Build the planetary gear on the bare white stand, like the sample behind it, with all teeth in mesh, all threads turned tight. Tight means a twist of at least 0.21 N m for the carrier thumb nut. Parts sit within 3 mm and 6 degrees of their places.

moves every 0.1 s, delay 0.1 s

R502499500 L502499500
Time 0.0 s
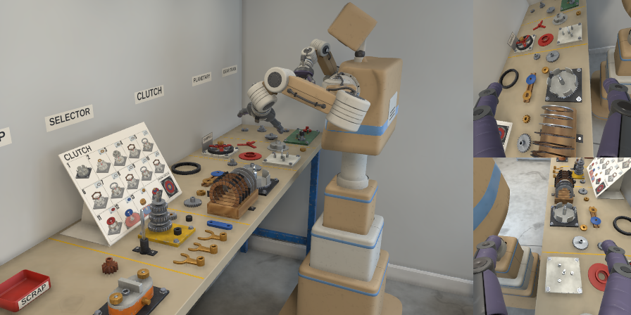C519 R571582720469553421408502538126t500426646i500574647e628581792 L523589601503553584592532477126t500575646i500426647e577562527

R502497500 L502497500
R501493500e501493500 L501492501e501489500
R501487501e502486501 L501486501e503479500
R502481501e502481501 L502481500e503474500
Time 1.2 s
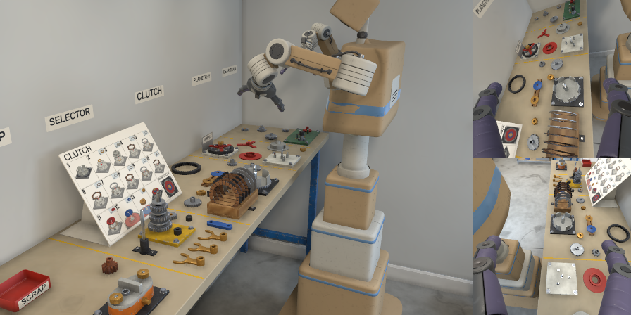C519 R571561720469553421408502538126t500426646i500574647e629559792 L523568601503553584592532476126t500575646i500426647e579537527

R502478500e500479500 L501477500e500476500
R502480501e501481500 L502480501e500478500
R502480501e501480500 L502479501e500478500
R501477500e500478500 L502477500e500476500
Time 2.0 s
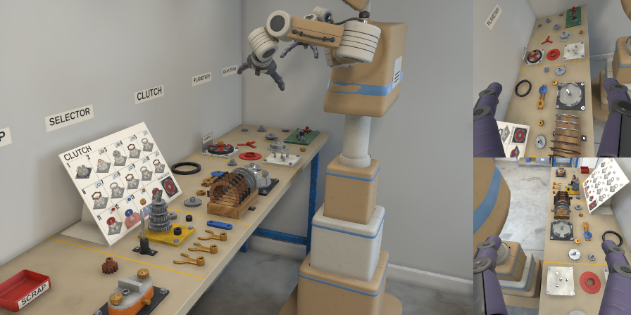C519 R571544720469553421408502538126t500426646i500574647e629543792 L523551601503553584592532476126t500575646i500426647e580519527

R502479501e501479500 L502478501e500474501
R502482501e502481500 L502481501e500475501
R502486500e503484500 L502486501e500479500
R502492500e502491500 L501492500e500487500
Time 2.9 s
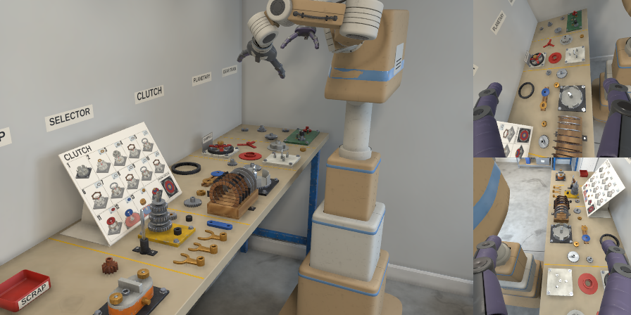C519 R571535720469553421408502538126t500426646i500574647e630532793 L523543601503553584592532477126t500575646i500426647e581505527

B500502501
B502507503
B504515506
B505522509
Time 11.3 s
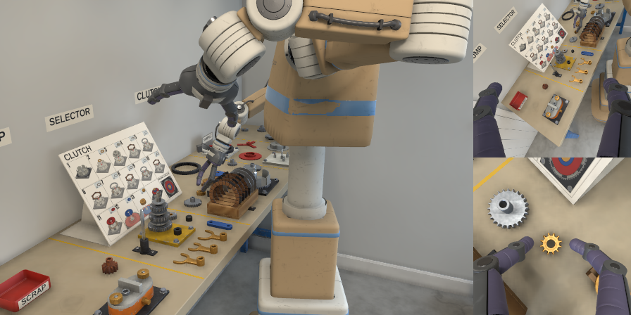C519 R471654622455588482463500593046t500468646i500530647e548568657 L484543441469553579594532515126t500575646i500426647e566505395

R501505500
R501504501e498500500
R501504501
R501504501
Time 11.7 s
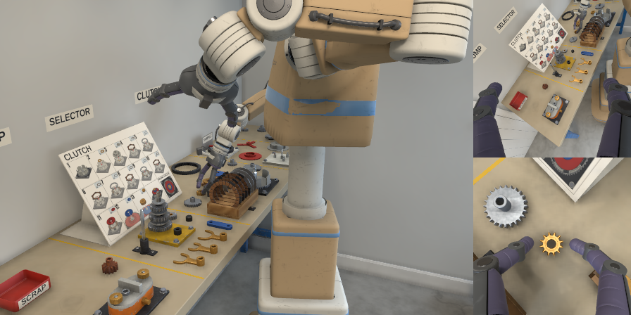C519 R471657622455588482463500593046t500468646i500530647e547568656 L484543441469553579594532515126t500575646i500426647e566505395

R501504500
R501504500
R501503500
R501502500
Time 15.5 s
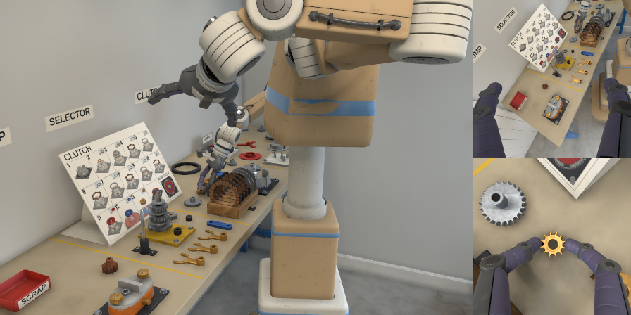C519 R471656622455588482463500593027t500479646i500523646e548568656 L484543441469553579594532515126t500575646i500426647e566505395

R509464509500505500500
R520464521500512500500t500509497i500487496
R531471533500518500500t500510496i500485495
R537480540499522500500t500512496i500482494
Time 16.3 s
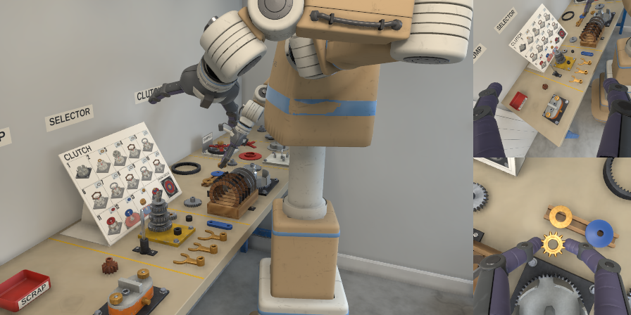C519 R493640646452587504510501599005t500488643i500510642e562541672 L484543441469553579594532515126t500575646i500426647e566505395

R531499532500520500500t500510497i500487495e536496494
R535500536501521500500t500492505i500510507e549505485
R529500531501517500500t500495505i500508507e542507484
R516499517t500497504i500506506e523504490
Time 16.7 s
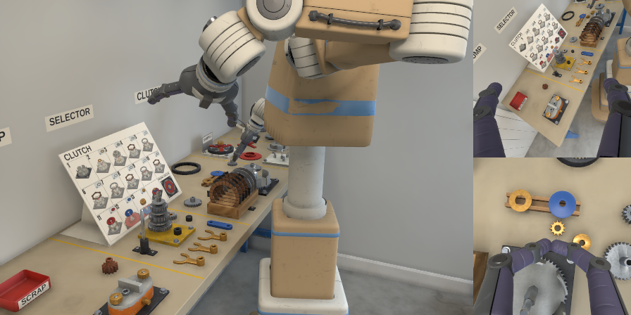C519 R506640660455588517537502593006t500487645i500510645e578541667 L484543441469553579594532515126t500575646i500426647e566505395

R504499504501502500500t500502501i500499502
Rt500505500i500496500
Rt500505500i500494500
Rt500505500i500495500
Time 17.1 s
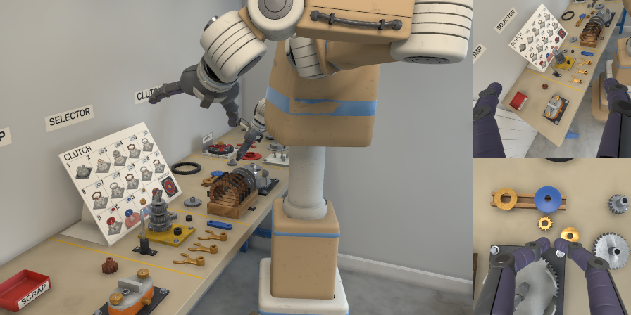C519 R506639661455587518539501592001t500491646i500509647e579541667 L484543441469553579594532515126t500575646i500426647e566505395

Rt500503500i500497500
R501500500t500499500i500499499
R500502500500499500500t500491500i500508499e503505497
R497505501500497500500t500481500i500518500e503509495
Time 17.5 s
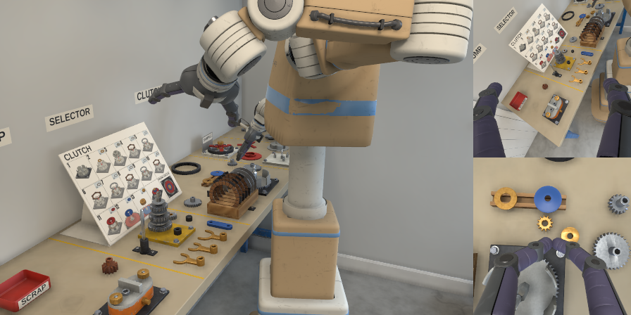C519 R507640661455587518538501592001t500491646i500508647e580542666 L484543441469553579594532515126t500575646i500426647e566505395

R493507502500493499500t500478500i500523500e501511495
R490507502500489499500e498511496
R488506502500486499500e495510498
R487505502500485499500e492509499
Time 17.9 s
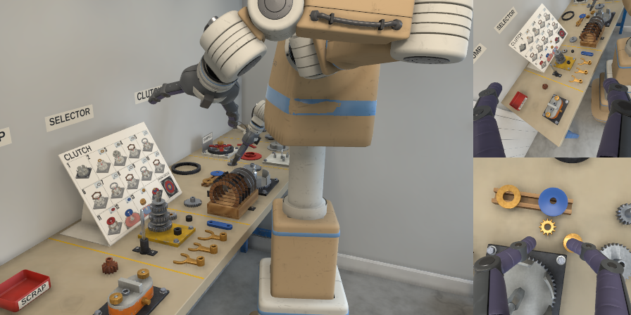C519 R502643662454588512524500597043t500469646i500529647e579547664 L484543441469553579594532515126t500575646i500426647e566505395

R487505502500485498500e489509500
R487506501500485498500e486507502
R488508501500487499500e484506503
R492508502500491499500
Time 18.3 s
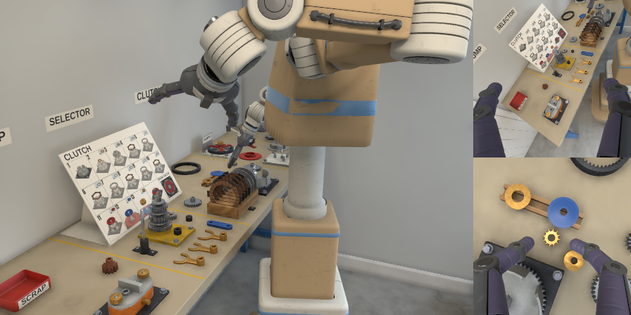C519 R497647662454589502503500600045t500469646i500531647e574550665 L484543441469553579594532515126t500575646i500426647e566505395

R496507501500495500500
R499505500
hold
hold
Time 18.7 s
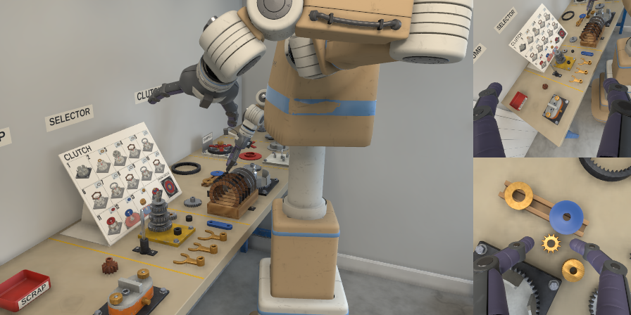C519 R495649662454589500499500600045t500469646i500531647e572552664 L484543441469553579594532515126t500575646i500426647e566505395

hold
R501502500
R501505500
R501510500499500499500
R501514500
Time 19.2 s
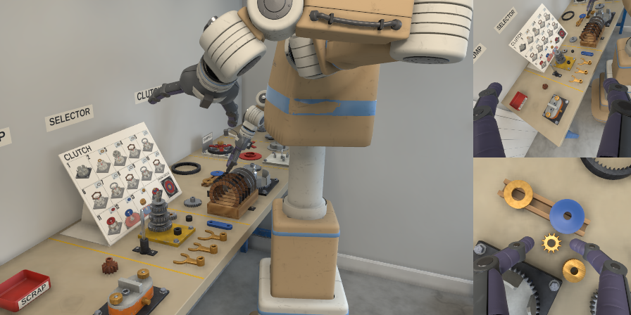C519 R496651662454589500499500600045t500469646i500531647e571554663 L484543441469553579594532515126t500575646i500426647e566505395

R501516500
R501515500t500505500i500495500
R501512500
R501507500t500506500i500495500
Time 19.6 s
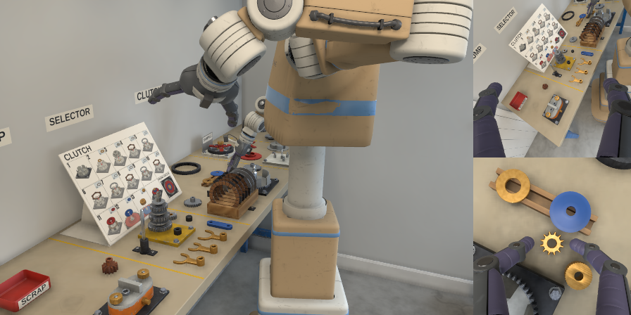C519 R496658662455589499499501600042t500471646i500529647e570559661 L484543441469553579594532515126t500575646i500426647e566505395

R501503500500501500500t500506500i500495500
Rt500506500i500495500
Rt500506500i500495500
Rt500501500i500495500
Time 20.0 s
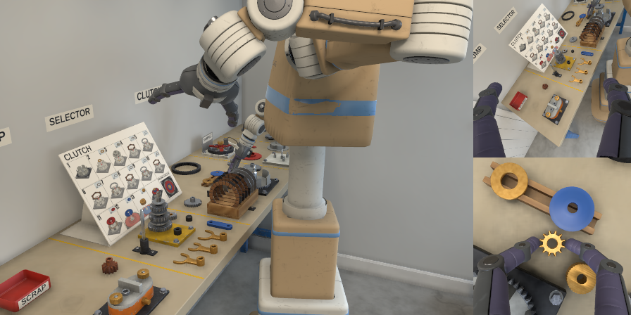C519 R496659662455589499499501600030t500477646i500524647e570560660 L484543441469553579594532515126t500575646i500426647e566505395

Rt500506498i500491498
Rt500512495i500482494
Rt500518493i500476490
Rt500514495i500480492
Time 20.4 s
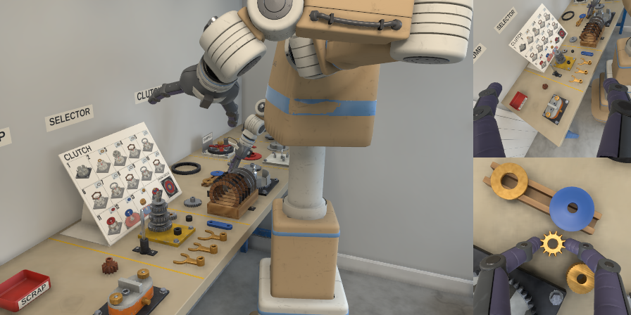C519 R496659662455589499499500600027t500479646i500522647e570560660 L484543441469553579594532515126t500575646i500426647e566505395

Rt500509498i500486496
Rt500507498i500489497
R501496500
R500492500
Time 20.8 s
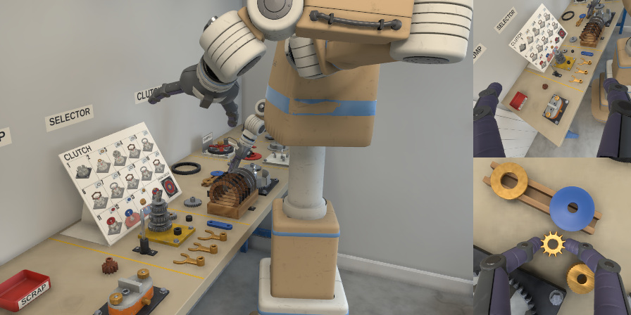C519 R496659662455589499499501600027t500479646i500522646e570560660 L484543441469553579594532515126t500575646i500426647e566505395

R500483501
R501474501
R502463501t500509497i500488496e505469517
R504455501t500511496i500485495e506461519
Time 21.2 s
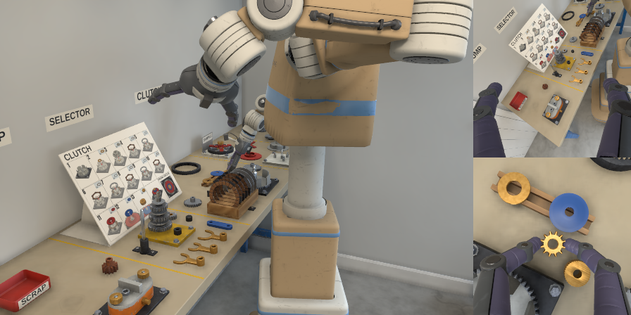C519 R496651662455589499500500600027t500479646i500522646e572552665 L484543441469553579594532515126t500575646i500426647e566505395

R509455501503495501500t500512496i500483494e516466510
R518464503508488503500t500514495i500480493e530479497
R524474506512482505500t500515494i500478491e541492485
R525484507516478506500t500516494i500476490e543505475
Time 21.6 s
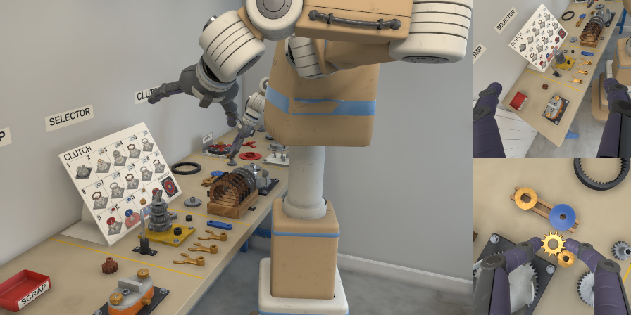C519 R501634663453588501488493599026t500480646i500522646e583542665 L484543441469553579594532515126t500575646i500426647e566505395

R523492507518476506500e540512469
R521496506518476505500e535515467
R520497505519476505500e531517464
R520498504521475505500e527516463
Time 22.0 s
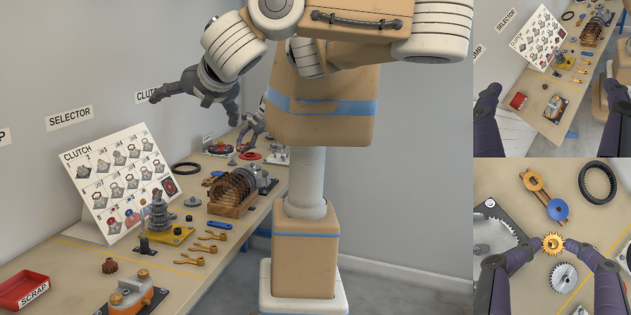C519 R510631666445583505457467584025t500480646i500522646e599547651 L484543441469553579594532515126t500575646i500426647e566505395

R519499504522475504500e522516463
R518500504522476504500e517516464
R517500504521477504500e513516465
R518500504523477503500e510515466
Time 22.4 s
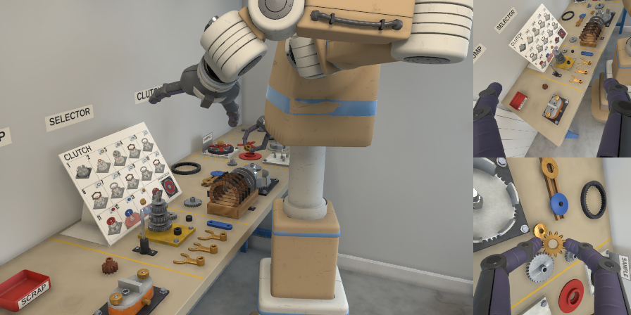C519 R517630667438578509437444554025t500480646i500522646e605552639 L484543441469553579594532515126t500575646i500426647e566505395

R518500505524478503500e507514468
R516500504523479503500e504513471
R516500504523479502500e501513473
R517500504526478502500e501509478
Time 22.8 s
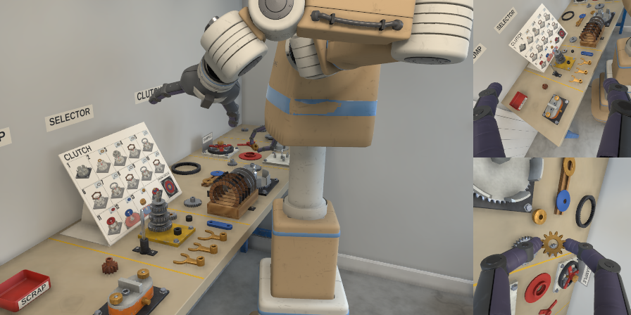C519 R525631669430570513430429505025t500480646i500522646e609560623 L484543441469553579594532515126t500575646i500426647e566505395

R518501505526479502500
R517501505526481501500e504498491
R517501505526481501500e503500491
R517501504526482501500
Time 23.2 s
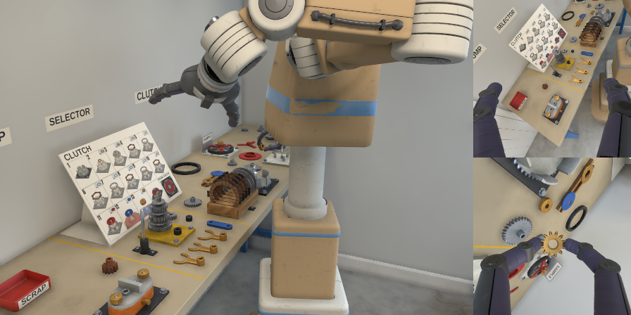C519 R533631671424563517437435459025t500480646i500522646e610560618 L484542441469553579594532515126t500575646i500426647e566505395

R518501505527482501500
R518501505528483501500
R518503505528484500500
R519504505528484500500
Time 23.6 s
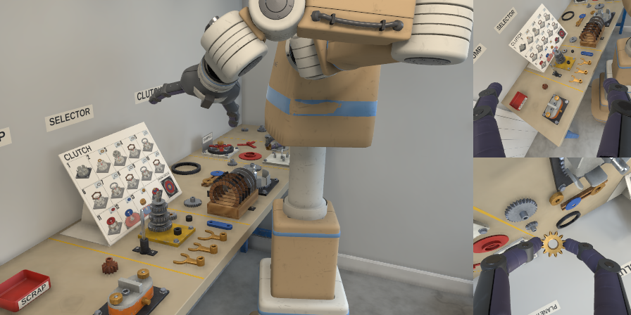C519 R539631673419556519451454426025t500480646i500522646e612558617 L484543441469553579594532515126t500575646i500426647e566505395

R521506506528485500500
R523511507527487500500
R520521506521490499500
R514535504512494499500
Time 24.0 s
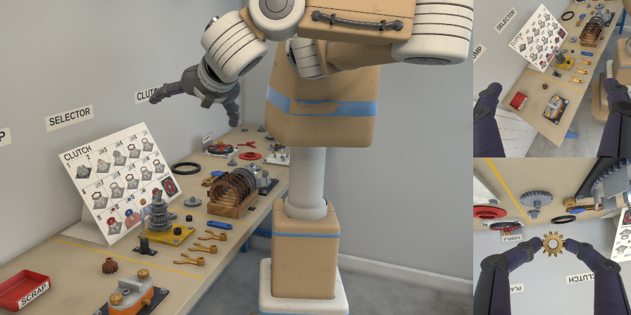C519 R550635675414546522471493404025t500480646i500522646e610558623 L484543441469553579594532515126t500575646i500426647e566505395

R507541503505498500500
R503539502
R501531501
R500519501
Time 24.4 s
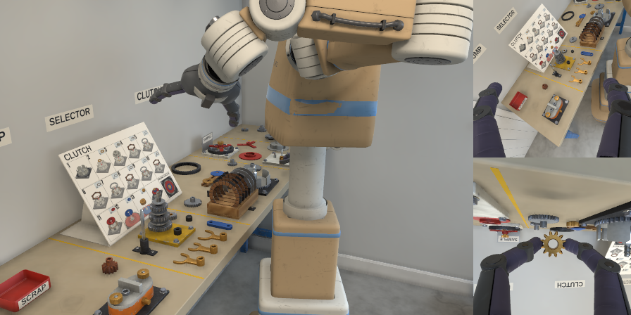C519 R553651676413544522475500403025t500480646i500522646e597568631 L484542441469553579594532515126t500575646i500426647e566505395

R500511501
Rt500514495i500480493
Rt500508497i500487496
Rt500507498i500489497
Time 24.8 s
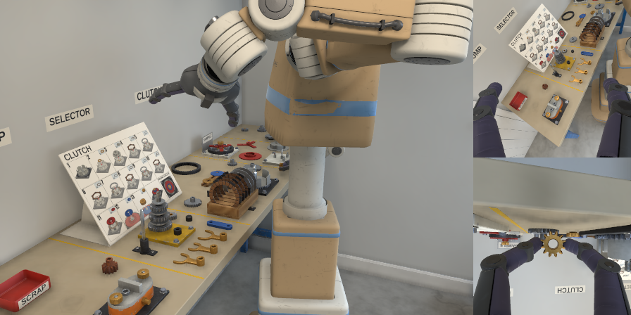C519 R553655676413544523475500403025t500480646i500522646e593571632 L484543441469553579594532515126t500575646i500426647e566505395

hold
hold
hold
R499500500
hold
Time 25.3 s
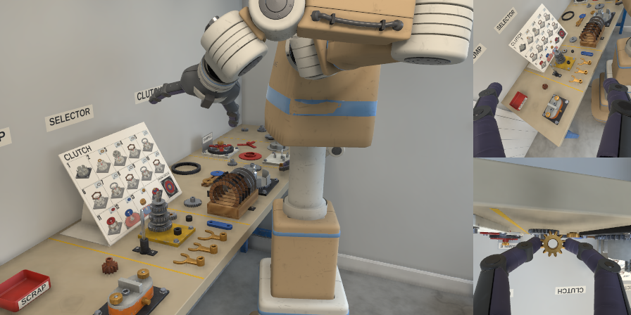C519 R553656676413545523475500403027t500479646i500522646e594571632 L484542441469553579594532515126t500575646i500426647e566505395

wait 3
R499501500
R499503500
R499504500
R500504501
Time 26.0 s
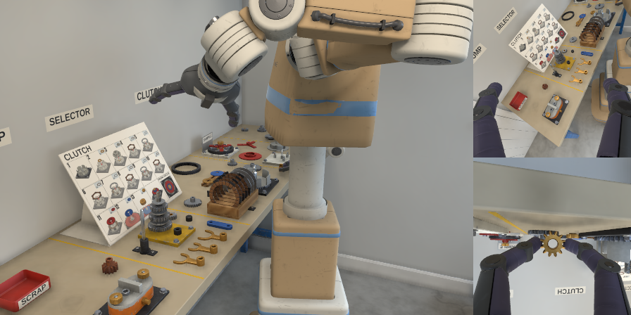C519 R552657676413545523475500403027t500479646i500522646e592572633 L484543441469553579594532515126t500575646i500426647e566505395

R500503501
R499503501
R499502500500500499500
R500502500
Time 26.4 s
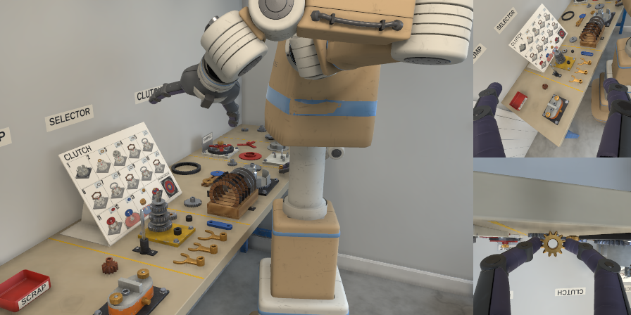C519 R552658676413545523475500403027t500479646i500522646e589573634 L484542441469553579594532515126t500575646i500426647e566505395

R501502500
R500499500t500509497i500488496
Rt500510497i500486496
hold
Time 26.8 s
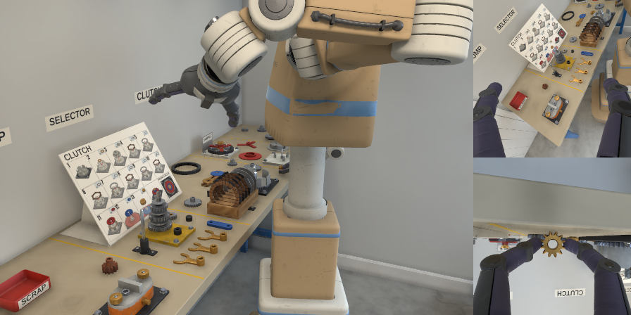C519 R553658676414545523475500403027t500479646i500522646e590573634 L484543441469553579594532515126t500575646i500426647e566505395

hold
Rt500509497
hold
Rt500506498i500490497
Rt500502499i500497499
Rt500499500i500501500
Rt500497500i500504500
Rt500494500i500505500
